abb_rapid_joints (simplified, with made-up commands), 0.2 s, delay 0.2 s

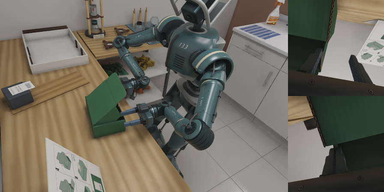R joints 69 24 -120 119 -32 -103 114, 456 -61 929, 100 5 -1, -5 100 4, 2. L joints 70 51 -123 134 -40 -94 110, 431 186 935, 100 -1 -8, 1 100 6, 62. Torso joints 389. Base. Camera 602 814 1614, -29 -71 -64, -94 32 7
T_ROB_R: MoveAbsJ [68.8,24.3,-119.9,119.0,-32.4,-103.1,114.0], v10, fine, tool0;
T_ROB_R: g_MoveTo 2.2;
T_ROB_L: MoveAbsJ [69.5,50.8,-123.2,133.6,-39.6,-93.9,109.6], v10, fine, tool0;
T_ROB_L: g_MoveTo 62.2;
Set_torso [389.1];
Set_base [0.0,0.0,0.0];

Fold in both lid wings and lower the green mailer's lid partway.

T_ROB_R: MoveAbsJ [68.4,24.6,-119.4,118.7,-32.2,-103.8,115.0], v80, fine, tool0;
T_ROB_R: g_MoveTo 0.2;
T_ROB_L: MoveAbsJ [92.5,70.0,-121.5,134.5,-7.6,-52.9,79.8], v500, fine, tool0;
T_ROB_L: g_MoveTo 60.2;
